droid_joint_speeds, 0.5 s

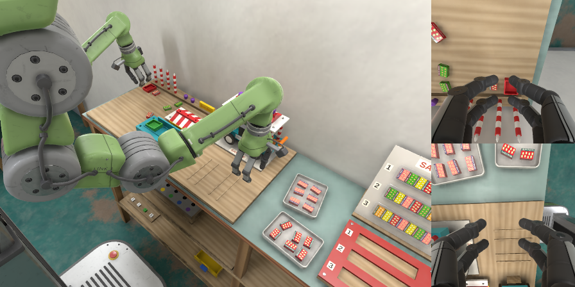R joints 18 -18 67 60 126 140 -73, 463 -321 124, 0 0 -100, -100 -1 0, 50, tips 19 -33 147, 18 33 147, -18 33 147, -18 -33 147. L joints 16 -2 51 55 40 -111 -69, 571 319 94, 23 -1 -97, 0 100 -1, 15, tips 18 16 147, 18 -15 146, -18 -15 146, -18 16 147. Torso joints 787. Base. Camera -24 -585 732, 56 46 -69, 66 -75 4

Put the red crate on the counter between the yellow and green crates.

[0.00, -0.04, 0.09, -0.06, 0.01, -0.01, 0.00, 0.60, 0.000, 0.000, 0.000, 0.000, 0.000, 0.000, 0.000, 0.000, 0.000, 0.000, 0.000, 0.000, 0.10, 0.44, -0.44, -0.23, -0.16, 0.54, -0.37, 0.88, 0.000, 0.000, 0.000, 0.000, 0.000, 0.000, 0.000, 0.000, 0.000, 0.000, 0.000, 0.000, -0.008, 0.000, 0.000, 0.000]
